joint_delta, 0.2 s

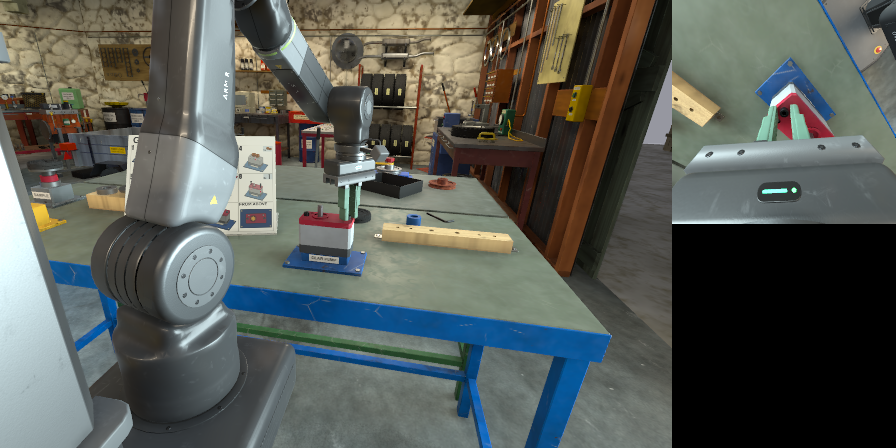R joints 16 24 98 0 58 -67, 435 -173 125, 0 0 -100, -78 62 0, 18. Torso joints 449. Base. Camera -264 -262 367, 92 15 -36, 17 -98 2

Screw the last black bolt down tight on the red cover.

R502500498501503475500 B500500500
